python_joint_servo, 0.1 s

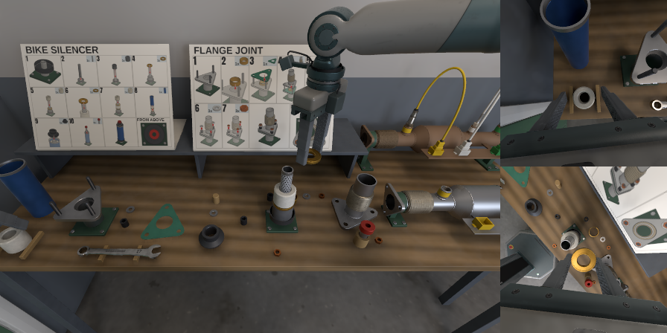R joints 118 29 -112 96 113 -81 -164, 614 -143 242, 0 -1 -100, 71 -71 0, 55. L joints 115 93 -123 107 -103 60 23, 523 627 79, 41 3 -91, 9 -100 0, 80. Torso joints 609. Base. Head 0 40. Camera 140 2 594, 77 0 -64, 0 -100 0
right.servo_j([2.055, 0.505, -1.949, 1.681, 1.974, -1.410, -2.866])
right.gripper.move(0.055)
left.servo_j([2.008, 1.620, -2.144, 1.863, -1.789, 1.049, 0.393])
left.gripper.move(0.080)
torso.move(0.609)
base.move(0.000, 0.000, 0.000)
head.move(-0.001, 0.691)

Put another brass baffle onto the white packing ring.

right.servo_j([2.062, 0.433, -1.931, 1.696, 1.996, -1.395, -2.776])
right.gripper.move(0.046)
left.servo_j([2.008, 1.619, -2.144, 1.864, -1.790, 1.049, 0.394])
